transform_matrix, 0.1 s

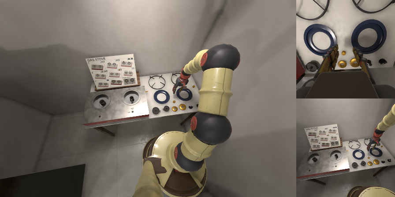R 594 -85 124, -1 3 -100, 14 -99 -3, 53. Base. Camera 44 193 956, 48 1 -88, 3 -100 0
matrix: 0.991 0.135 -0.011 0.594 0.135 -0.990 0.027 -0.085 -0.007 -0.029 -1.000 0.124; gripper: 0.053
base: 0.000 0.000 0.000

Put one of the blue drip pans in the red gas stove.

matrix: 0.987 0.161 0.005 0.614 0.161 -0.987 0.028 -0.120 0.009 -0.027 -1.000 0.089; gripper: 0.046
